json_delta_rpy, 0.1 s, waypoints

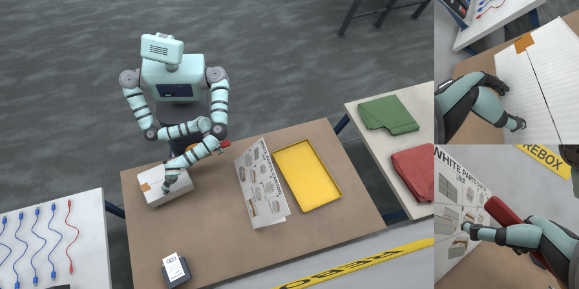R 395 250 177, 41 40 -82, 82 22 52, 7, tips 78 10 81, 16 31 59, 5 30 55. L 558 -33 136, -25 14 -96, -74 61 29, 58, tips 12 -3 105, 17 -74 105, 3 -74 105. Base. Camera 957 247 1480, -43 -2 -90, 1 100 -2

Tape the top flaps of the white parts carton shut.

{"right": {"position": {"x": -12.5, "y": 28.5, "z": -43.8}, "rotation": {"roll": -3.5, "pitch": -0.9, "yaw": 0.0}, "grip": 0.11, "thumb": {"thumb_x": -0.5, "thumb_y": 0.8, "thumb_z": 0.6}, "index": {"index_x": 0.0, "index_y": 0.1, "index_z": -1.9}, "middle": {"middle_x": -0.5, "middle_y": 2.6, "middle_z": -8.1}}, "left": {"position": {"x": -2.2, "y": 2.3, "z": -6.7}, "rotation": {"roll": 0.7, "pitch": 1.1, "yaw": -0.1}, "grip": 0.77, "thumb": {"thumb_x": 0.1, "thumb_y": 0.2, "thumb_z": 0.0}, "index": {"index_x": 1.0, "index_y": -2.6, "index_z": 0.0}, "middle": {"middle_x": 0.0, "middle_y": -4.0, "middle_z": 1.0}}, "base": {"forward": 0.1, "left": -0.2, "turn_left": 0.1}}
